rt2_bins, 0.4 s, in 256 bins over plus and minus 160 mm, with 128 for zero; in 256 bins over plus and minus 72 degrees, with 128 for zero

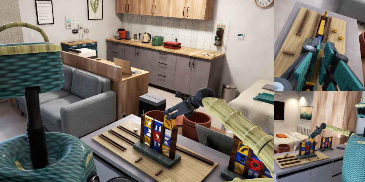R 661 -344 288, 43 64 -64, 83 -56 -1, 11. Base. Camera -429 -320 821, 93 12 -36, 15 -99 4

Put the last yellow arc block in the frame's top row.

0 128 128 126 128 128 128 255 128 128 128
